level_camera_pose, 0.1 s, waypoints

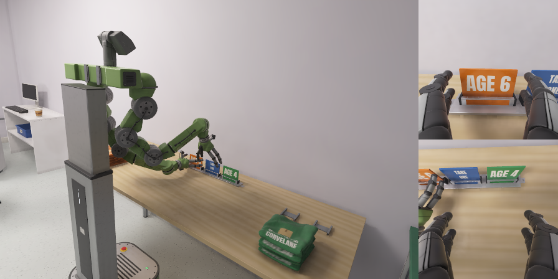R 34 554 1412, 23 93 29, 79 0 -62, 126, tips 19 -72 147, 18 72 146, -18 72 147, -18 -72 147. L -72 657 1667, 62 6 79, 79 0 -62, 126, tips 18 73 147, 18 -73 147, -18 -73 147, -18 72 147. Base. Camera 733, 2 29 96, 100 -6 0
R508638603523593529579500438126t500500500i500500500m500500500r500500500 L482664667562506579579500438126t500500500i500500500m500500500r500500500 B500500500

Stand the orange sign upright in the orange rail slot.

R508638603524593529579500438126t500500501i500499501r500501500 L481664665561506579579500438125t500499500i500501500m500501500
